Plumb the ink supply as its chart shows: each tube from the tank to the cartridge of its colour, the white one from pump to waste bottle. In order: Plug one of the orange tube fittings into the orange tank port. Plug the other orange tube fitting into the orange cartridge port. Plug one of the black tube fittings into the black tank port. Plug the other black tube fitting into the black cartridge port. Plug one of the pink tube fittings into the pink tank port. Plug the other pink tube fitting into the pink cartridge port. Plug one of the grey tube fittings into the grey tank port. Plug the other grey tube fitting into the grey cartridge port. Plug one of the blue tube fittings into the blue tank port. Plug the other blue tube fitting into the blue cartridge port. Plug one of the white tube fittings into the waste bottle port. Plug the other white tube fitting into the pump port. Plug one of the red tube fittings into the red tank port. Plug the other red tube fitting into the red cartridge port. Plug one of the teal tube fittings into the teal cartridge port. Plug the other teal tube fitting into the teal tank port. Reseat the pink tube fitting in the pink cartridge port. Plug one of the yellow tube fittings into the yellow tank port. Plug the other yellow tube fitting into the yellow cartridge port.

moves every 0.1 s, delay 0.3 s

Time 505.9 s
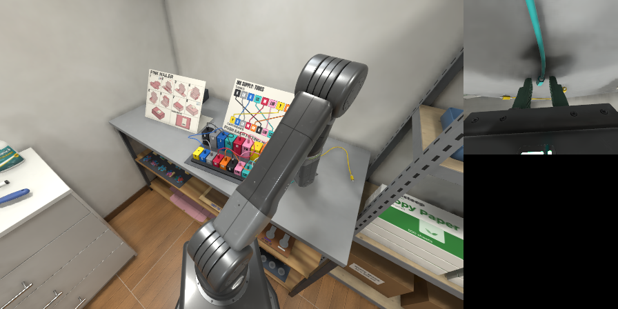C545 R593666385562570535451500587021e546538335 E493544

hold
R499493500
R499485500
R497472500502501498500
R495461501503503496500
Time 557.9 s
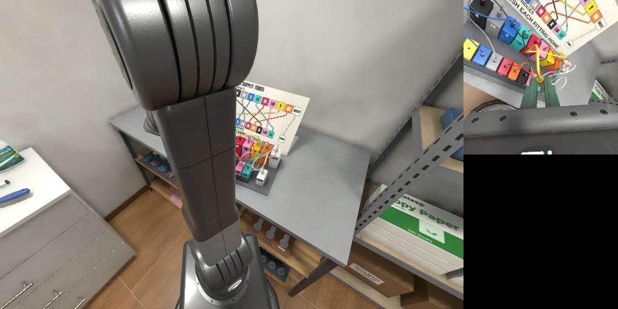C545 R483602388552573545583444495011e487508291 E493544

R456544525522524513500
R463550523520522512500
R475556520517521510500
R488559517514519507500
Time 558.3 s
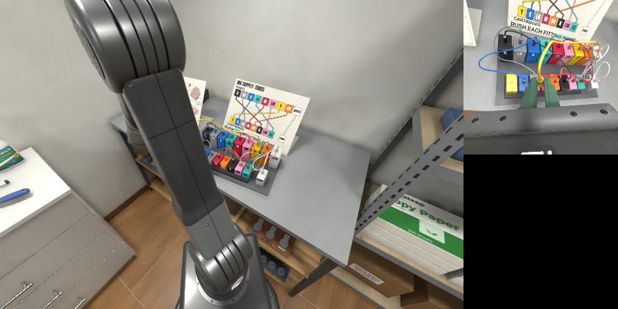C545 R461616399556567549581470449011e468514312 E493544

R504551516511517504500
R514537516508515503500
R517520513505509503500
R515508509502504501500
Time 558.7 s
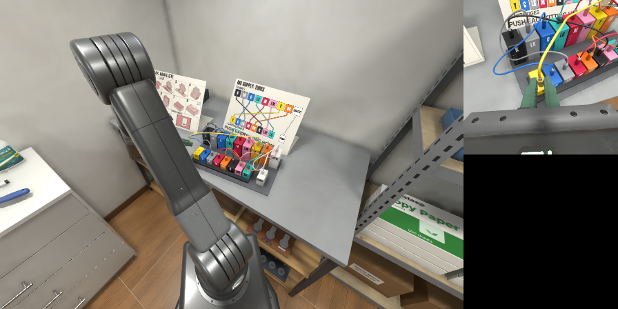C545 R453639407563563547564494423011e449529332 E493544

R509501504
R503500501500500500500
hold
hold
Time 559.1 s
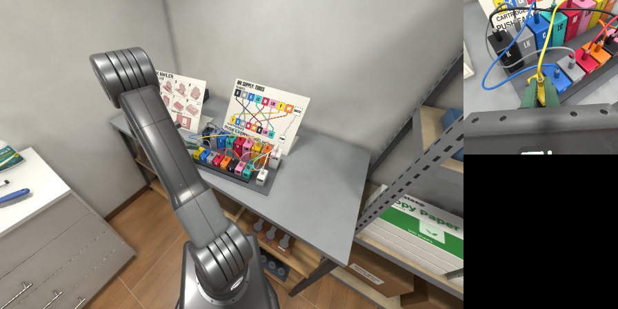C545 R459647413566561543554500416011e446537342 E493544

hold
hold
R502499499
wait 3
R501502500
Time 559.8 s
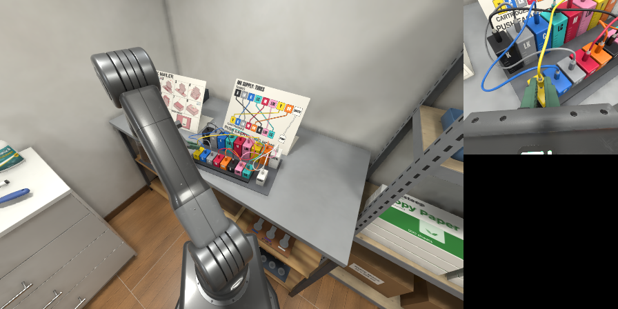C545 R459647413566561543554500416011e446537343 E493544

R501504500500500501500
R501506500
R501507500
R501509500
R502510499
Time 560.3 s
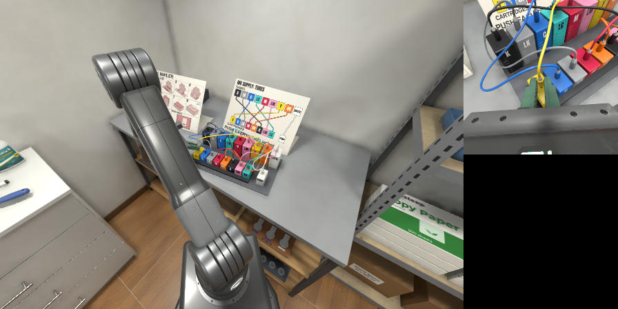C545 R459649413566562543554500416011e446538343 E493544

R502511499
R502511499
hold
hold
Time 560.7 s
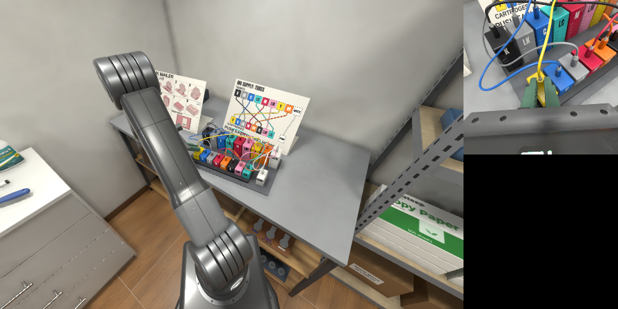C545 R459651413566561544554501416011e444540345 E493544

R502503499
R502500499
R502499499
hold
hold
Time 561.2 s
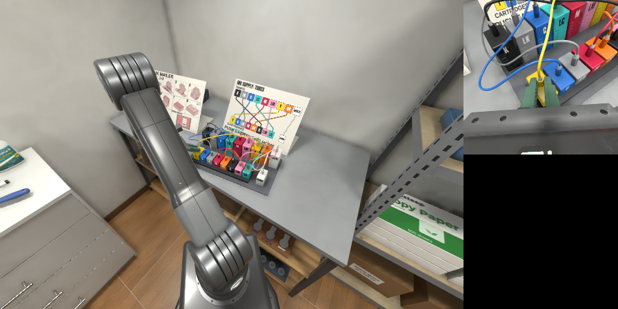C545 R459651413566561544554501416011e444540345 E493544

R501499499500500500510
hold
hold
hold
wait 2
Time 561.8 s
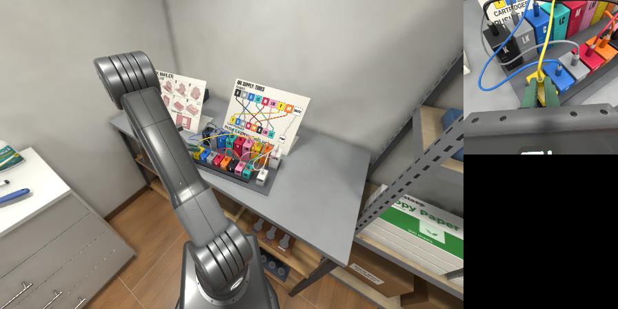C545 R459651413566562543554501416011e445539345 E493544

R499497498
R495493495
R487486490501499501539
R480476485502497502500
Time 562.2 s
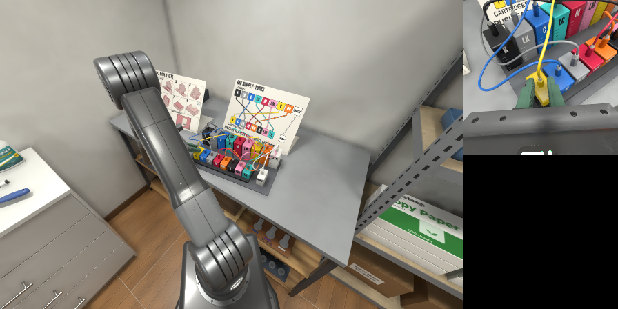C545 R459651413566562543554500416021e445539344 E493544

R479461485505495504500
R484446488508495507500
R487437496510496510500
R487435507512497512500
